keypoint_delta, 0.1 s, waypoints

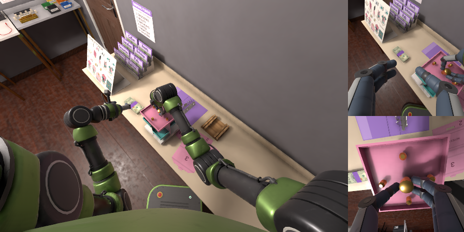R -82 734 459, -1 100 0, 67 0 -74, 21, tips 0 -20 145, 12 19 146, -12 17 146. L -264 612 415, -1 71 71, 100 0 1, 39, tips 0 29 146, 12 -28 147, -12 -28 147. Base. Camera 971, 0 87 50, 100 0 0

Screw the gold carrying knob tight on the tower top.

R499500498493500499512499506t500498500i500501500m500502500 L500500500496500500505500500t500499500i500501500m500501500 B500500500
